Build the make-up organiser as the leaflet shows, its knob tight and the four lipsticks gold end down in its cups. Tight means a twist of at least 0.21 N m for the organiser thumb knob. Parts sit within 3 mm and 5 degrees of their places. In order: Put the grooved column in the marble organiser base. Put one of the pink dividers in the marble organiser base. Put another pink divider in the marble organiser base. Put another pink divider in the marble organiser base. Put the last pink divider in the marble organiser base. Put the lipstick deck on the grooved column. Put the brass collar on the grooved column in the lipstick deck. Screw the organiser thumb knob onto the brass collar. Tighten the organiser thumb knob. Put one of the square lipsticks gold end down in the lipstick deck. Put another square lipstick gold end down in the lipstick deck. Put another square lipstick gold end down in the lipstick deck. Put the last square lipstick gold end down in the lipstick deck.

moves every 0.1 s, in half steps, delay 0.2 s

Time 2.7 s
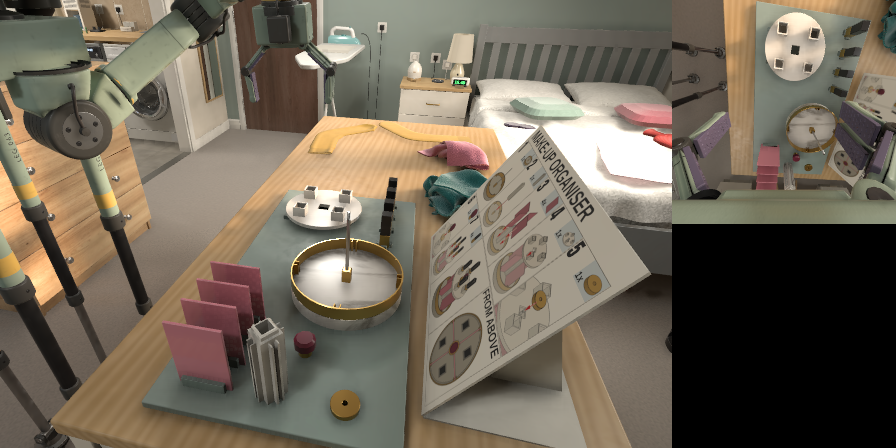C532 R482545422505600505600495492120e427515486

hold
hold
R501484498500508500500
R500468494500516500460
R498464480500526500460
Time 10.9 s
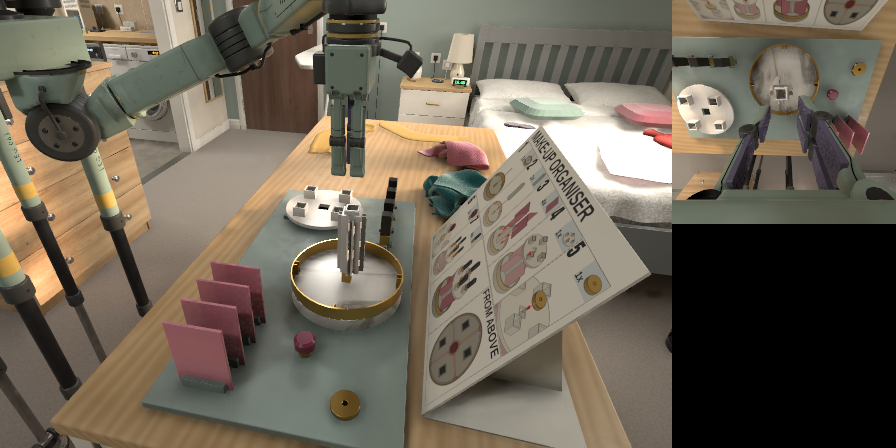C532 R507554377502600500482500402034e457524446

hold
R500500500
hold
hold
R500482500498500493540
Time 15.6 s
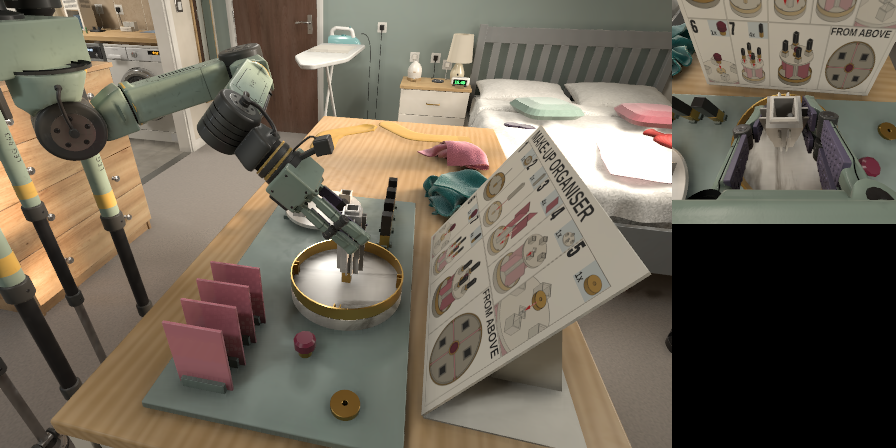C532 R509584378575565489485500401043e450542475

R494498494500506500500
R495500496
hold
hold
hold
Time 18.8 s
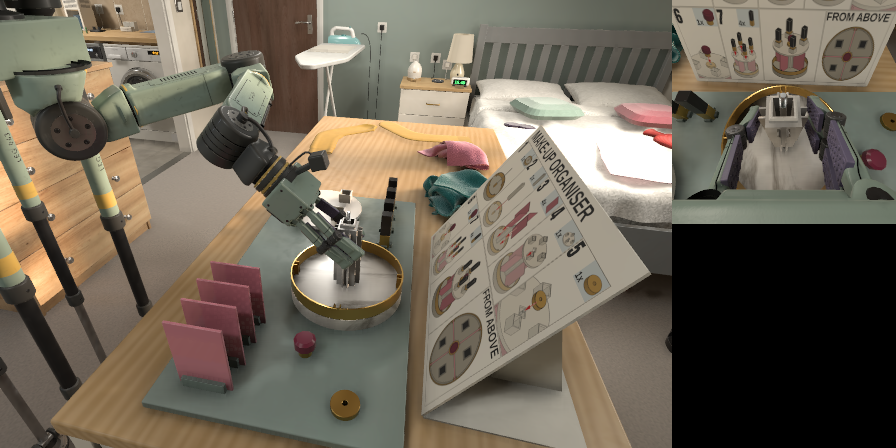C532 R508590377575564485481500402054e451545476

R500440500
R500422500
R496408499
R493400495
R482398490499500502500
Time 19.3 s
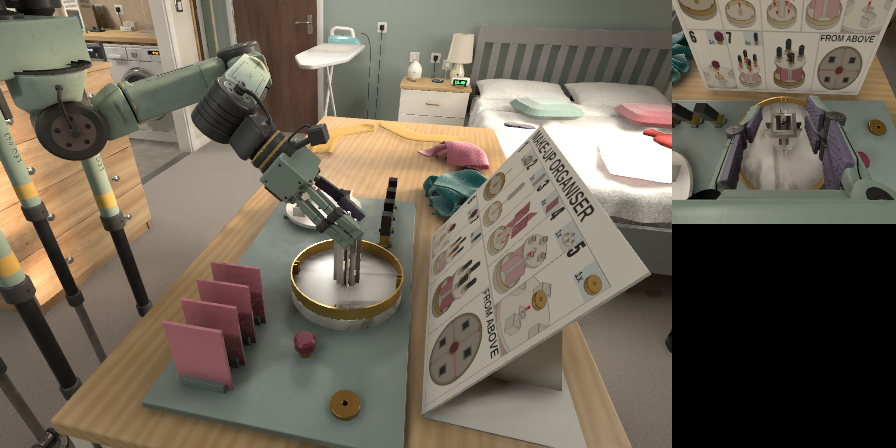C532 R508578377575564485481500402054e449539476

R467404484501500504468
R447422475502500505500e502460471
R427442466502500505500e516480461
R416474462502498507500e520486456
R408502459502498507500
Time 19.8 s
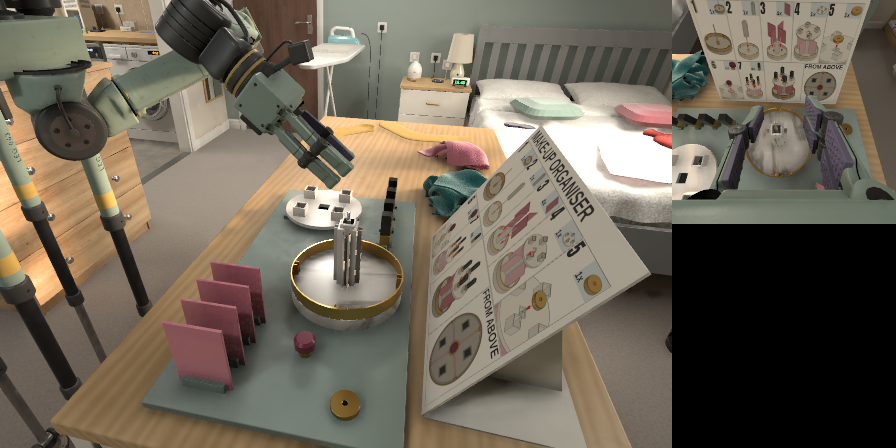C532 R500552374573566485480500402047e448527471

R408526459502500507500
R414544461502500507500
R426566468502500507500
R441580475502500507500
R459588484
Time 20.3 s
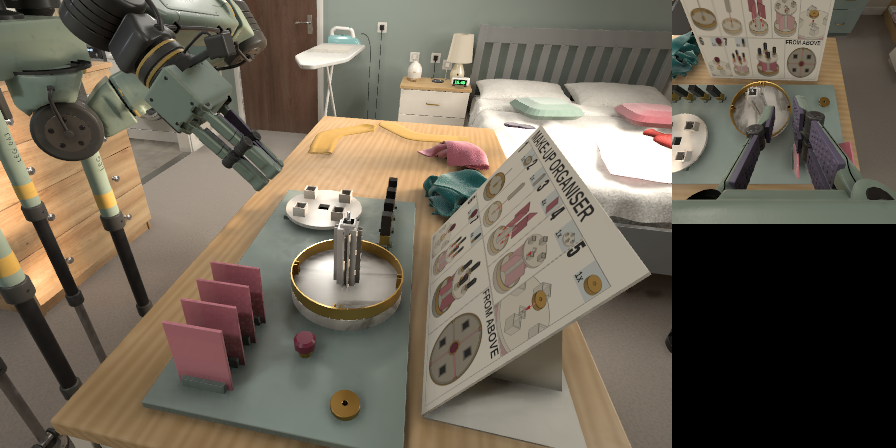C532 R477553363569571486481500402022e452523459

R474590489
R487572495
R494550498
R496528499
hold
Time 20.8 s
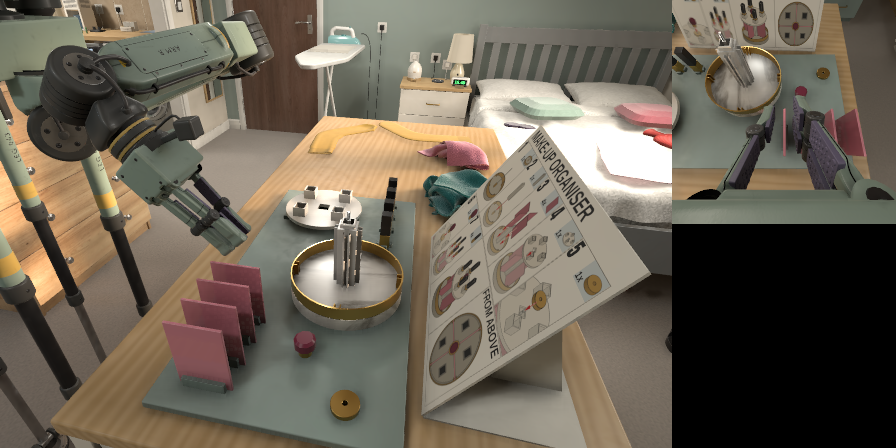C532 R467575359568572487481501402022e456527452

R500500500499500502500
hold
R502502501
R506514500
R511528498500500500491
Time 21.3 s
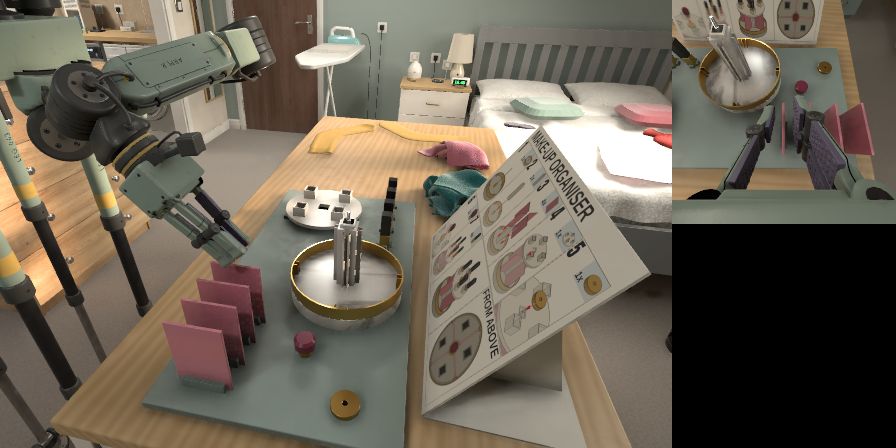C532 R466578359567573487481500402022e457528451

R516538497
R516544497
R511542500
R506532500
R504518499
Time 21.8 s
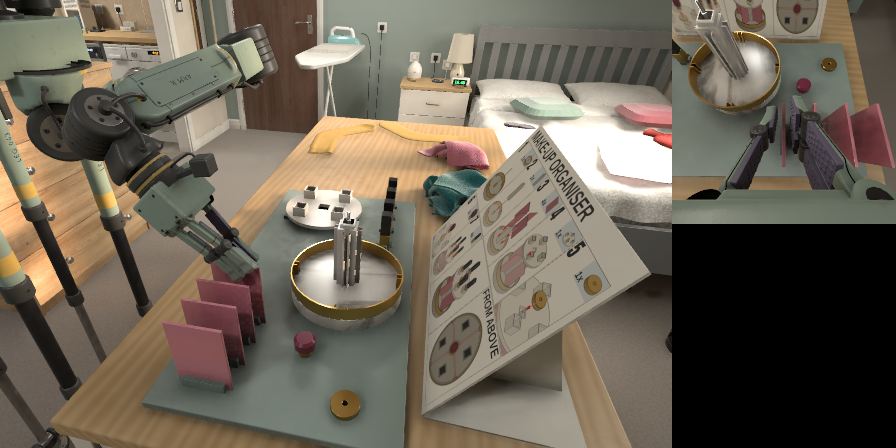C532 R469586358567573487481500402013e458532451

hold
hold
hold
R498500499499500502487
hold
hold
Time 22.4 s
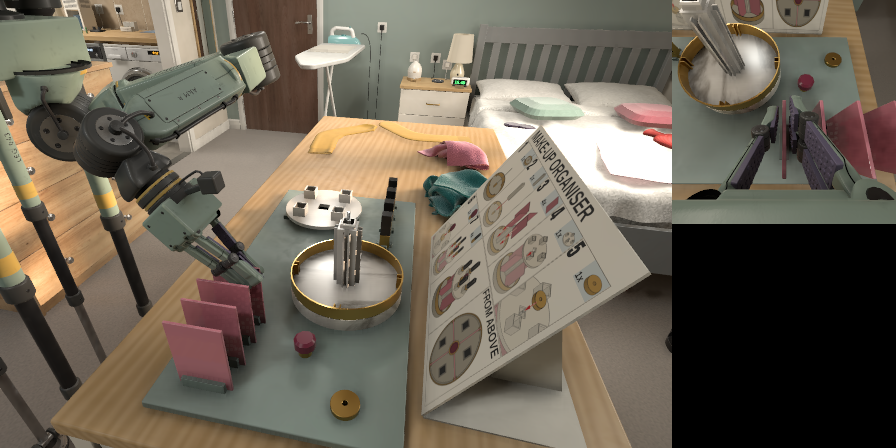C532 R471591358567573487481500402013e459534451

hold
hold
hold
hold
hold
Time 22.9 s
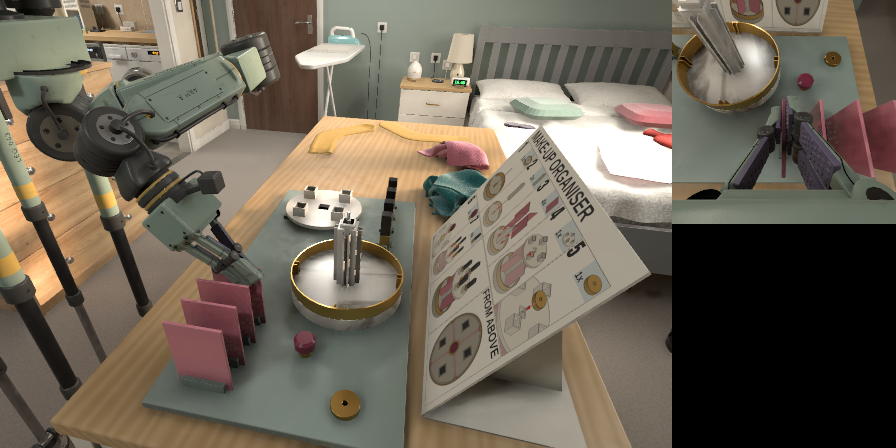C532 R470591358566574487481500402003e459534451

R500490500
R500472500
R504450501
R508430503
R517416506
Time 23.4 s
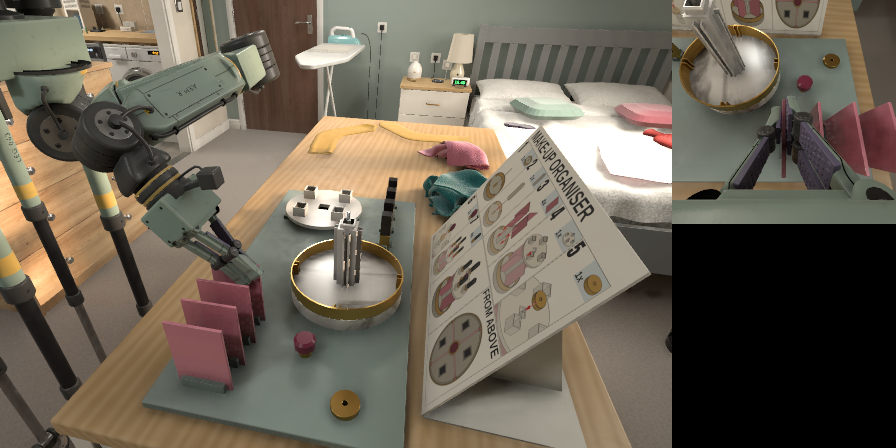C532 R470588358566574487481500402003e459533451

R531408509
R547412512
R562420515
R574432519501500498500
R581440522
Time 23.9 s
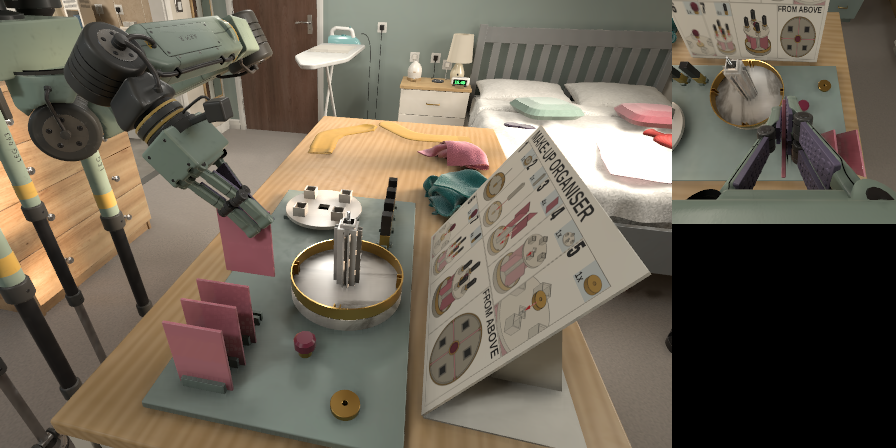C532 R477566360566574487481500402003e454526457

R583446525
R586446526
R585448523
R587448524
R587464524
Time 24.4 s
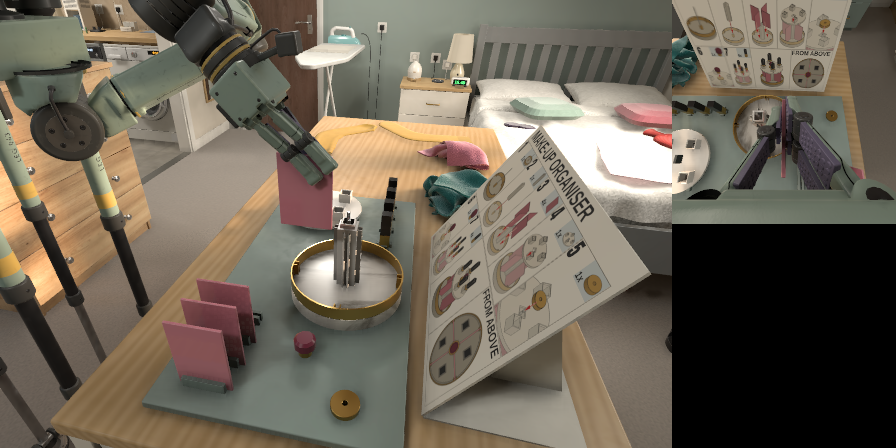C532 R498550366566574487481500402003e451524462

R589486525
R581518522
R556554515e514542507
R529570508
R511562504
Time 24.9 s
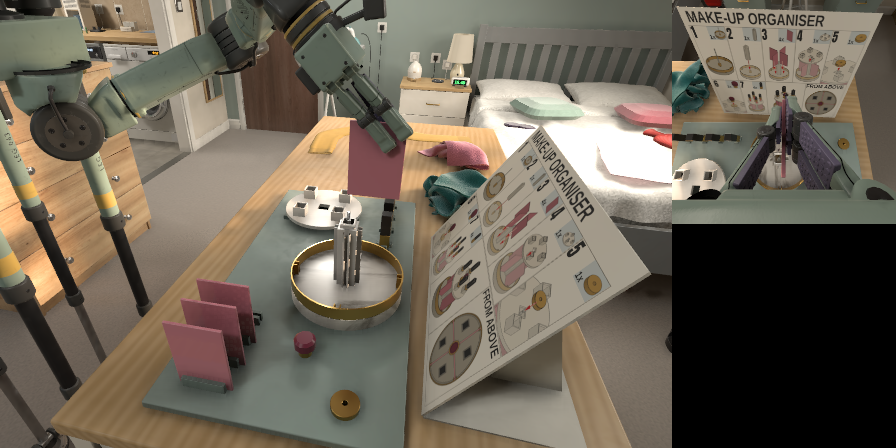C532 R522544372566574487481500402003e452526461

R502538501
R498520499500498500500
hold
hold
hold
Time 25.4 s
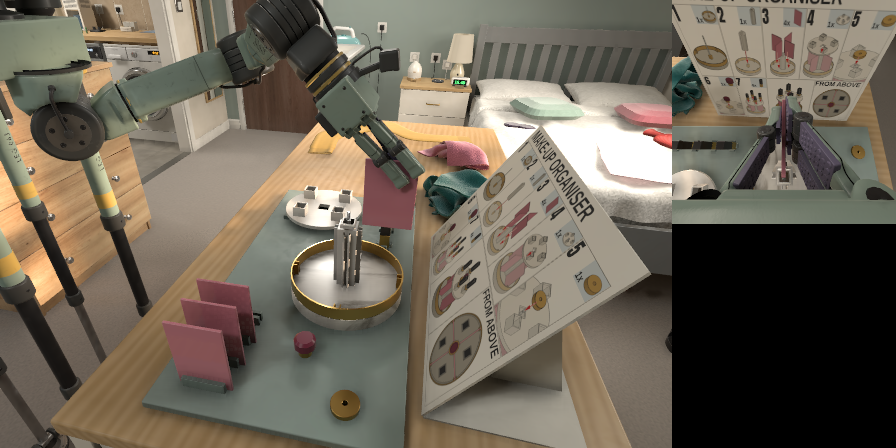C532 R526557374567573487481500402003e454534464

R499508502
R497520501
R497534501
R497546501
R497562501
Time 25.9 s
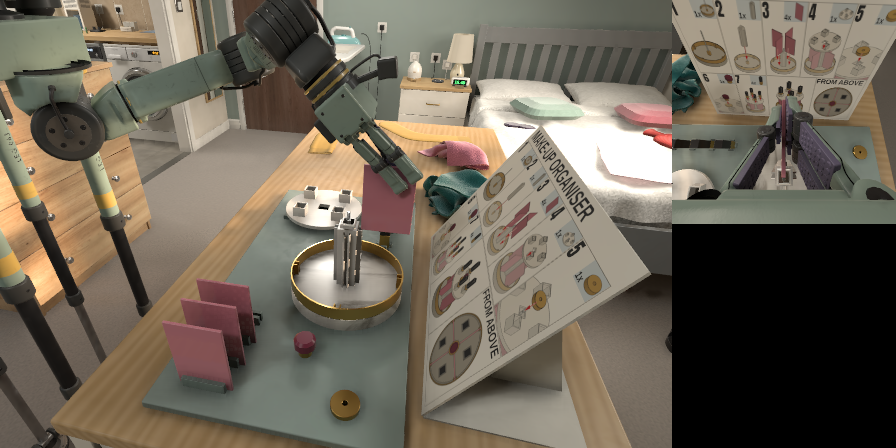C532 R525559374567573488482500402003e454534464

R497574501
R496570501
R496552499
R498526499
R498508499
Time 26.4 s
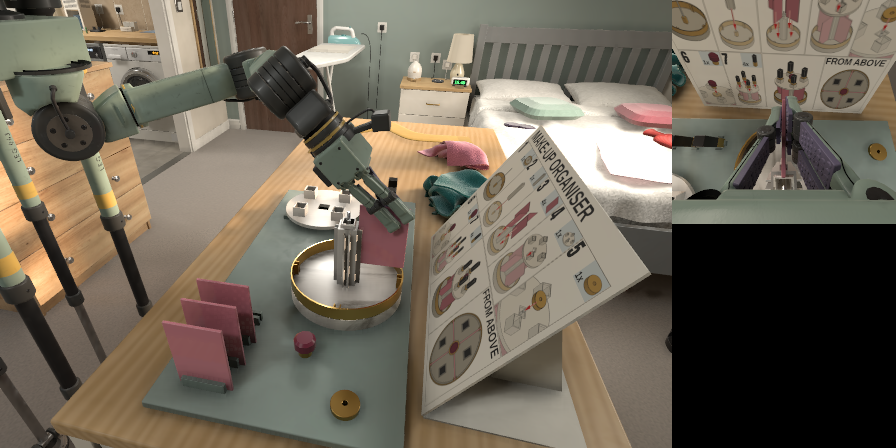C532 R525576374567573488482500402003e455542467

hold
hold
hold
R500504500
R500508500
R500512500
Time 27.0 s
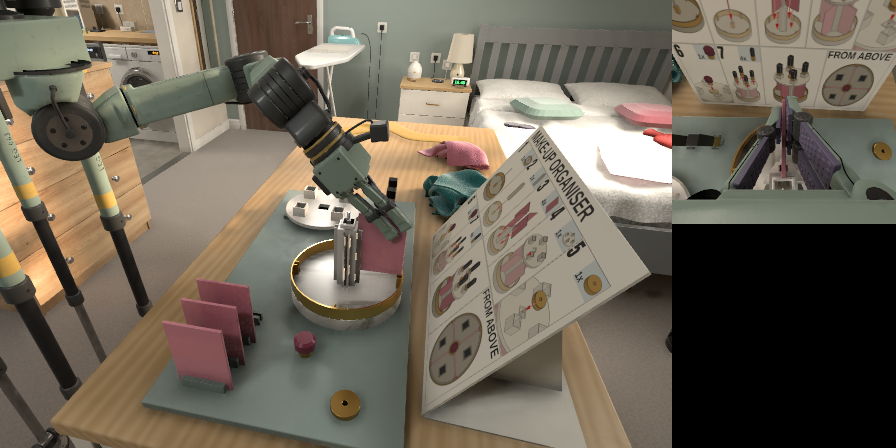C532 R524578374567573488482500402003e455544467

R500512500
R500512500
R500510500
R500510500
R500510500
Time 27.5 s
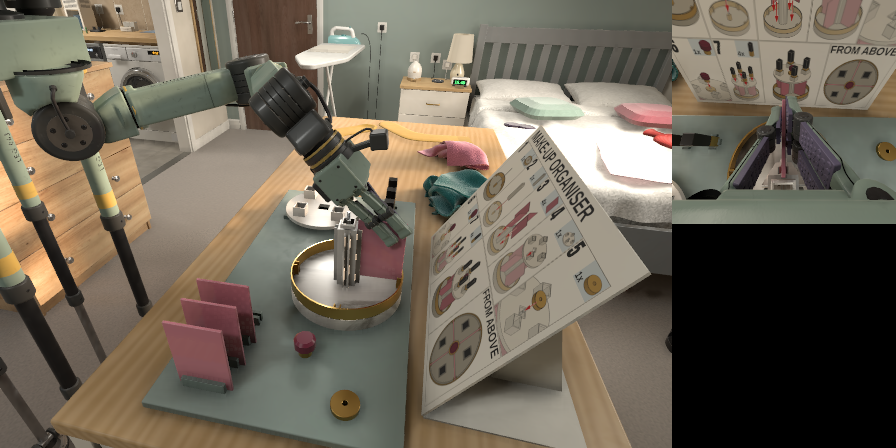C532 R524582374567573488482500402003e456545467

R500512500
R500512500
R500512500
hold
R499504502
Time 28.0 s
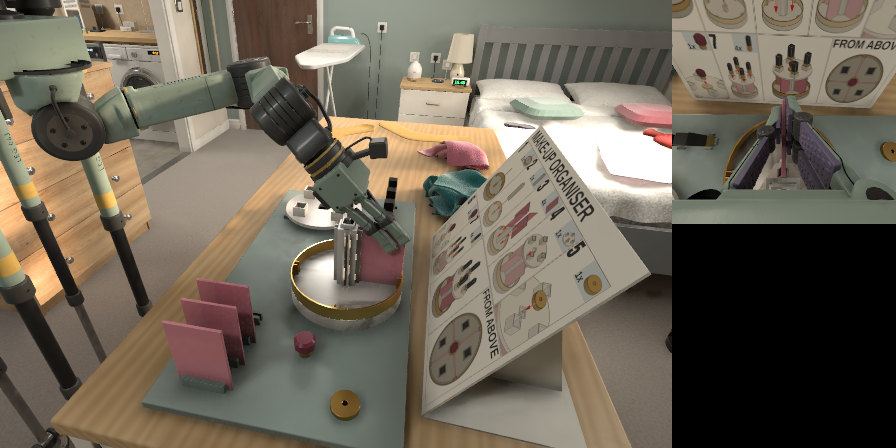C532 R525585374567573488482500402003e456547467

hold
hold
R500500500
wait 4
R500500500500500500510
R500500500500500500507
hold
hold
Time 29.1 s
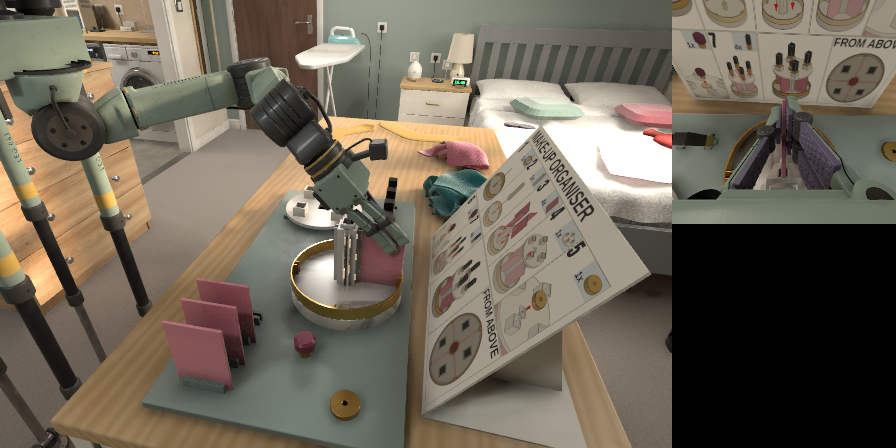C532 R525585374567573488482500402003e456547467

hold
hold
R500490500
R500472500
R498450499500500500509
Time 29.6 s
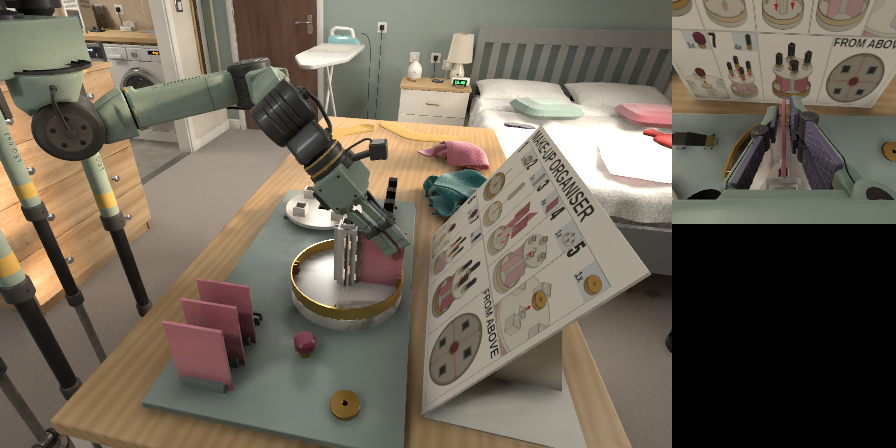C532 R525585374567573488482500402013e456547467

R492432497
R470438488501500498500
R437462474499500496500
R411484463499500496500
R406494461499500496500
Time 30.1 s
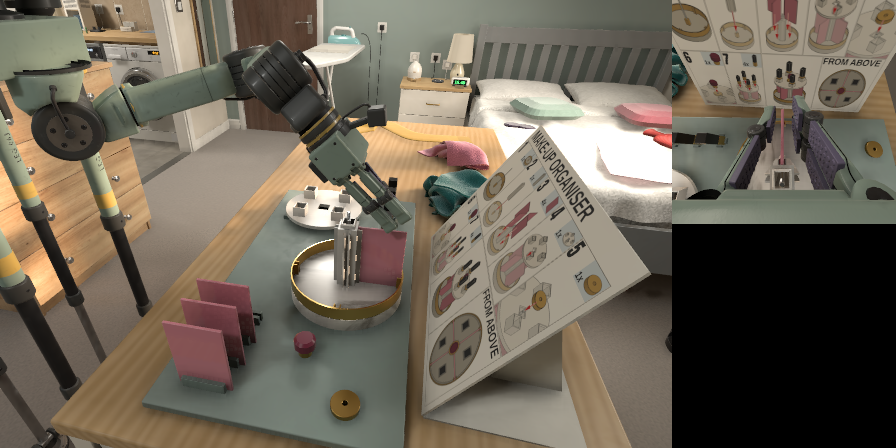C532 R522572373567573488482500402022e455540466

R408498459499500496500
R408498461499500496500
R402496459499502496500
R404496460499500496500
R406498461499500496500
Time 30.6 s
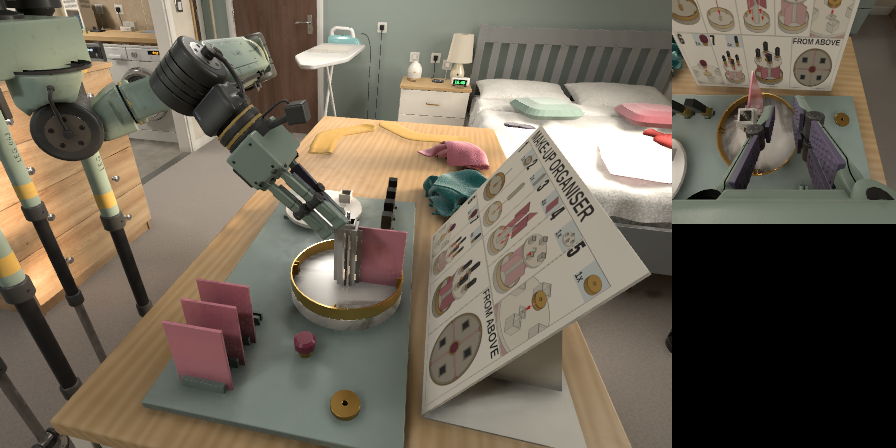C532 R497569363571569487481500402022e456535461

R406498461499500496500
R411508463499500496500
R426528468499500497500
R447544477
R474544489500500500500
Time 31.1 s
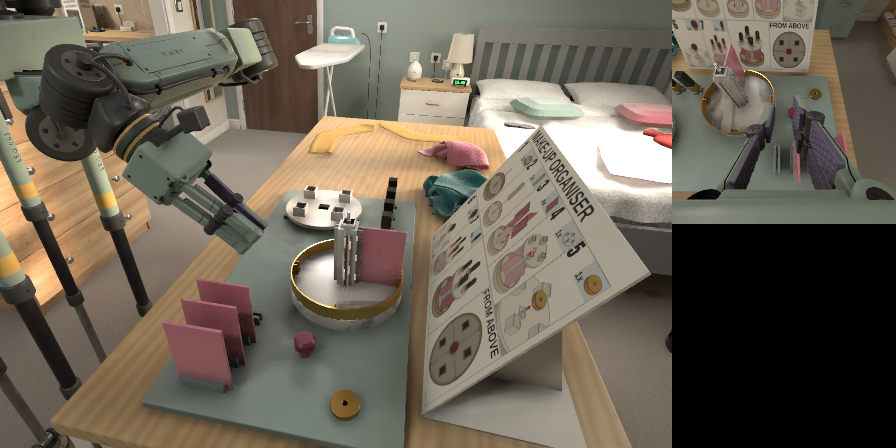C532 R472569353574565486481500402022e459529446

R491532497
R496516499
hold
R500500500
hold
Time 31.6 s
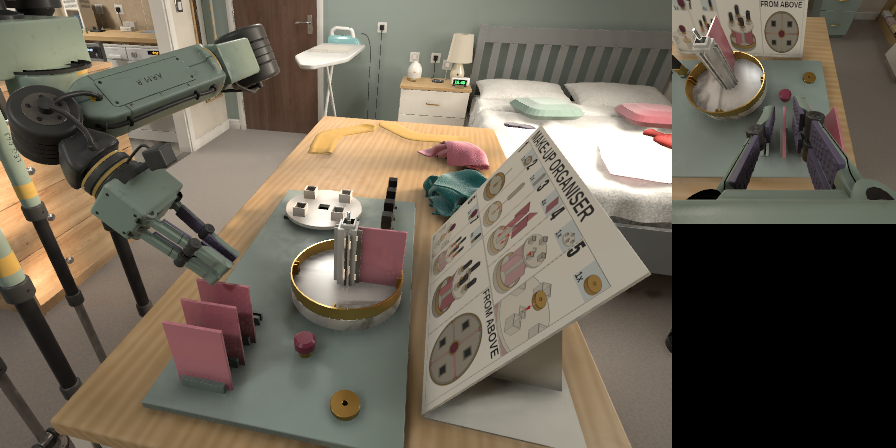C532 R464578349575565485481500402022e461530438

R504508499
R511522498
R518536498501500498491
R518546498
R516546497500500500500
R510536497
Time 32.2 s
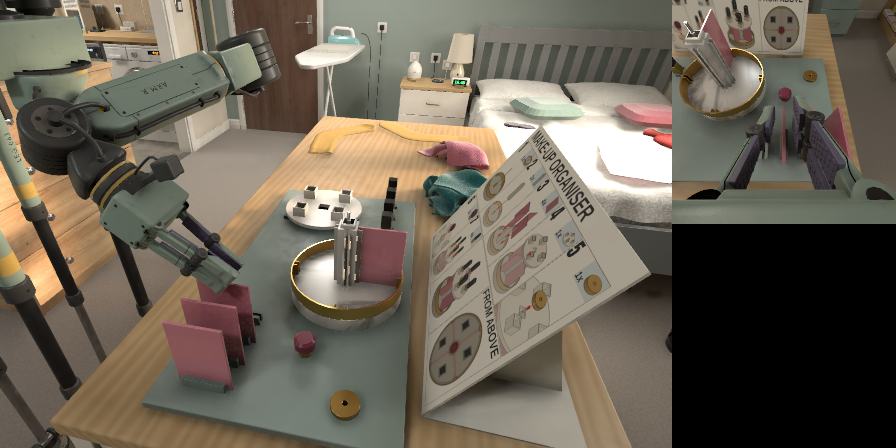C532 R466582349575565485481500402021e461532438

R504524499
hold
R500502500
hold
hold
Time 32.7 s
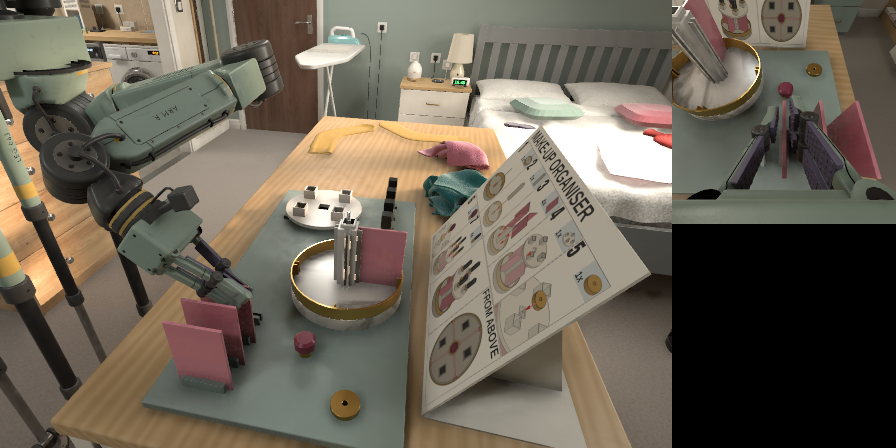C532 R469591348575565485481500402013e463536437

R500500500500500500487
hold
hold
hold
hold
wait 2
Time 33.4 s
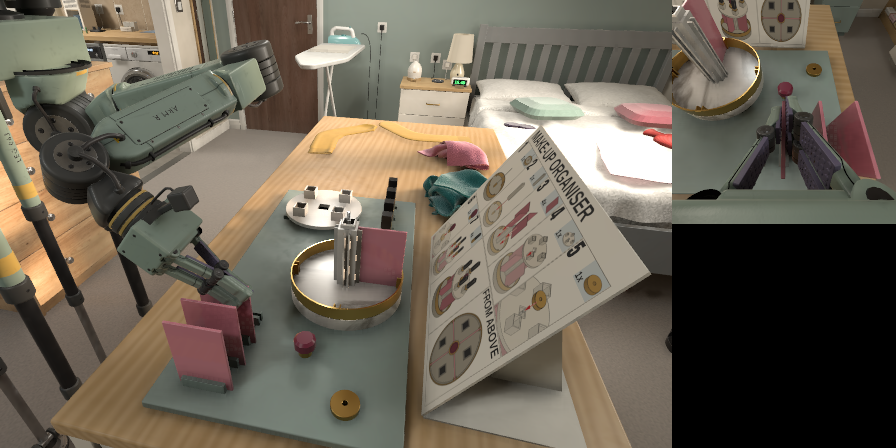C532 R469591348575565485481500402003e463536437

hold
R500488500
R500468500
R500444500500508500500
R502422501500522500500
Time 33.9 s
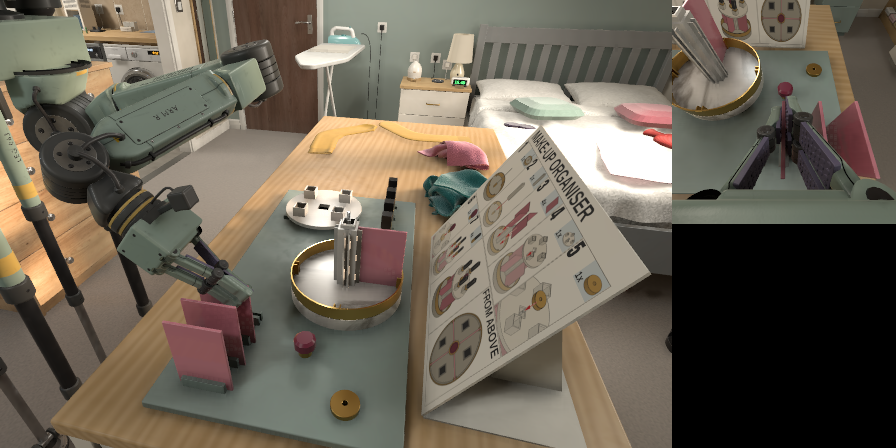C532 R469590348575564485481500402003e462536437

R506412500500532500500
R508408501500534500500
R513408500500536500500
R516414502498538499500
R522420503498538499500
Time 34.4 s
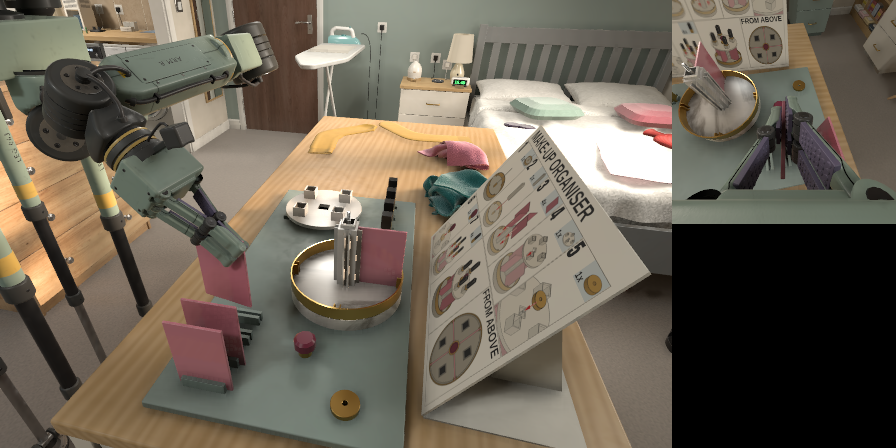C532 R469569348570565471461500408003e458530451

R528426505498538499500
R530434506500538500500
R533442509500538500500
R537448511498538499500
R540456512498538499500
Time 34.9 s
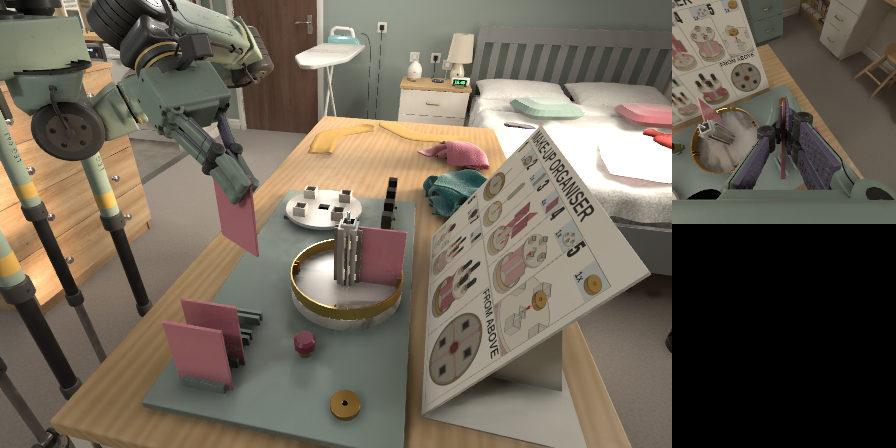C532 R475549350556565449432500426003e453535467

R547462512498538499500
R550468513500538500500
R552478516501536498500
R554486517501536498500
R552496516498536499500
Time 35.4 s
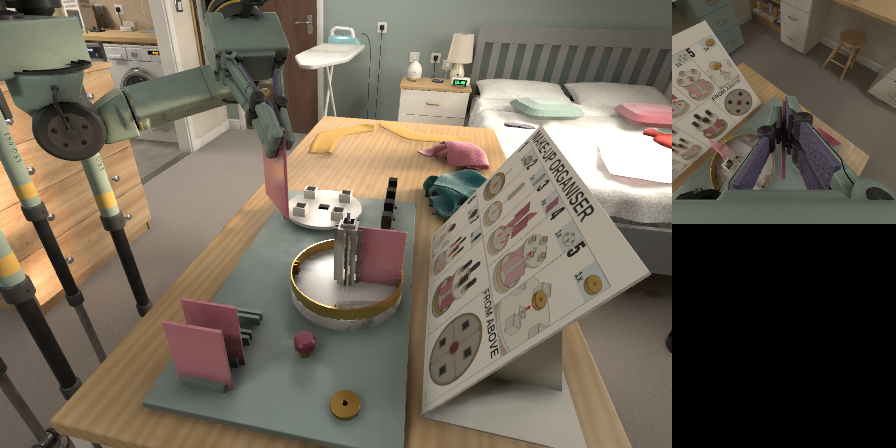C532 R487537353534565432411499455003e454545470

R546512514500536500500
R538528511501536498500
R529542508501536498500
R521556507500534500500
R515566505500532500500
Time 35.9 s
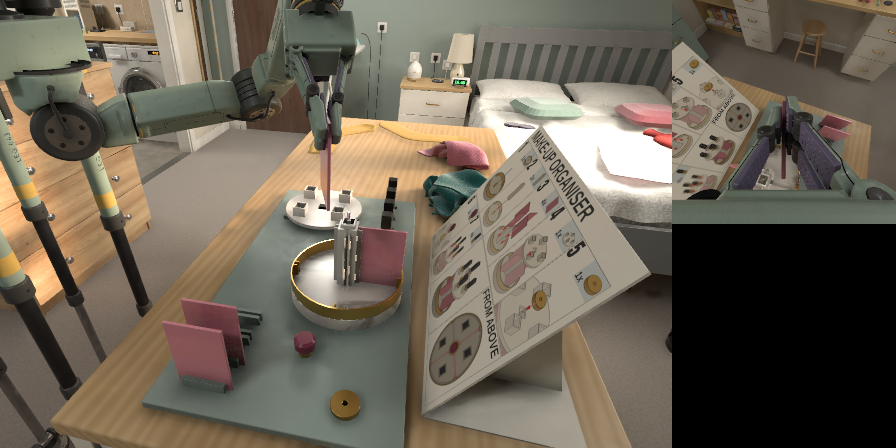C532 R500538357508565424401499489003e458554464

R509566503500528500500
R504556501500522500500
R499538502501514498500
R499516502
hold
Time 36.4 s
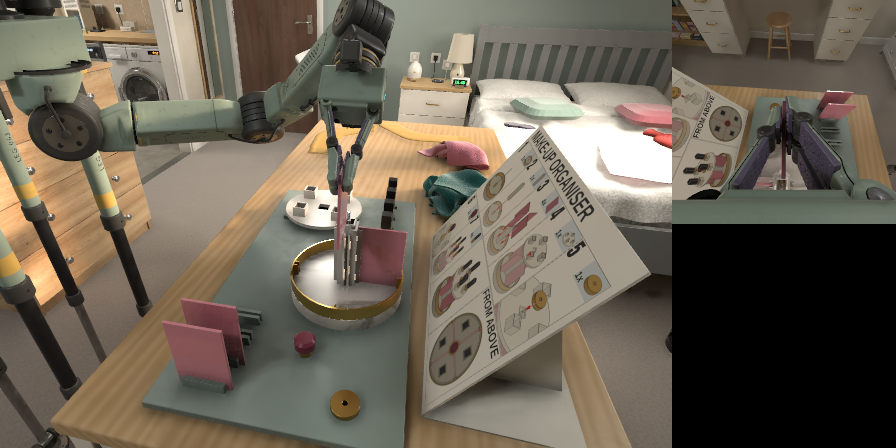C532 R503554358487564424401499516003e460565459

hold
R502508501
R502516501502498501500
R501522503
R499526502
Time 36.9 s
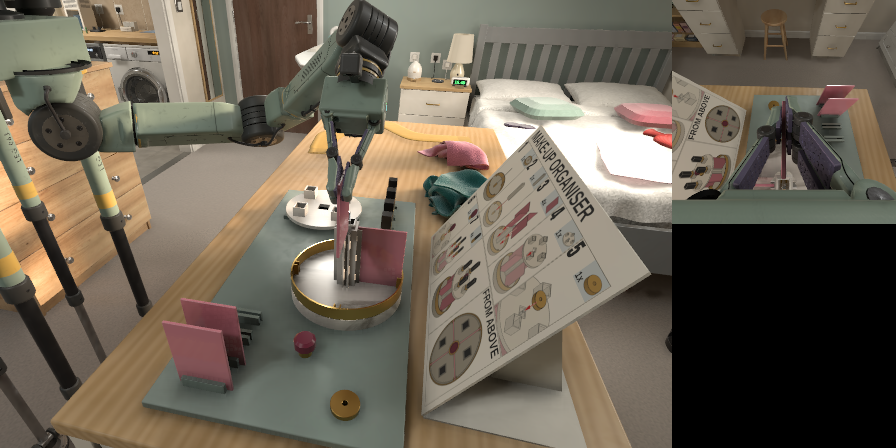C532 R503556358486564425402500519003e460567459

R499540502
R500552500
R501560503
R501562504
R501554504e491540501
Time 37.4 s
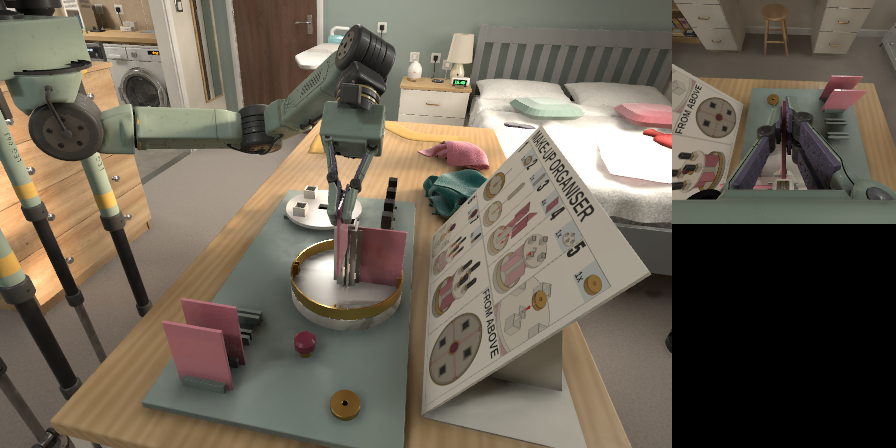C532 R504566359486565425402500518003e458572461

R501540503
R500522500
hold
hold
hold
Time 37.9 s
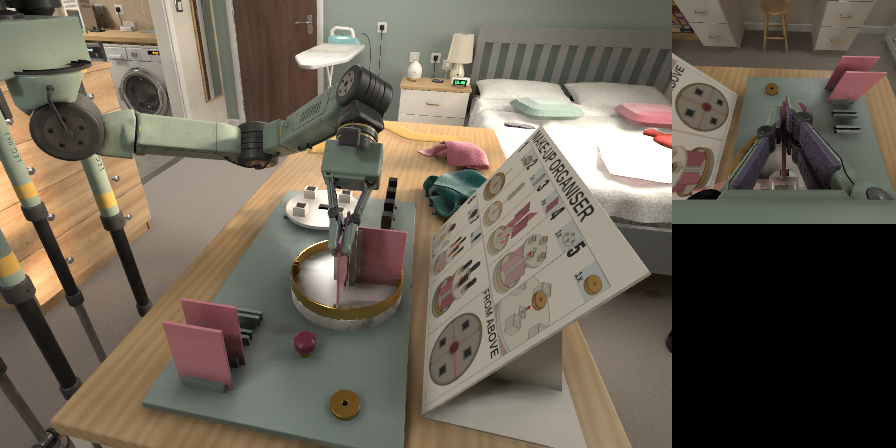C532 R504578359486565425402500518003e456581462

R500502500
R499506502
R499510502
R500512500500502500500
R500512500
R500510500
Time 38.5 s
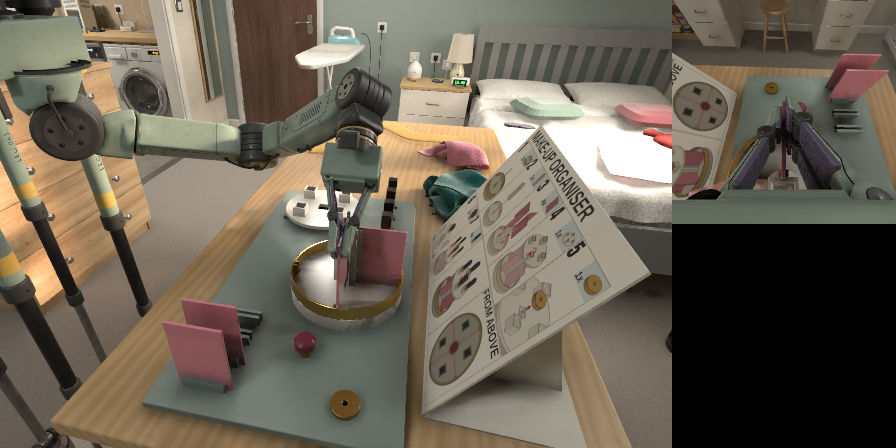C532 R504579360486565425402500518003e456582462

R500510500
R500512500
R500512500
R500510500
R500510500
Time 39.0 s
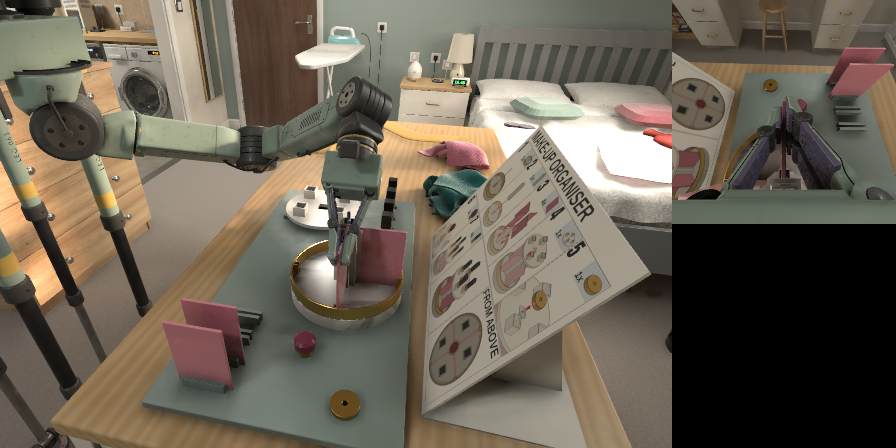C532 R504583359486565425402500519003e455584462

R500510500
hold
hold
R500504500500500500510
R500504500500500500507
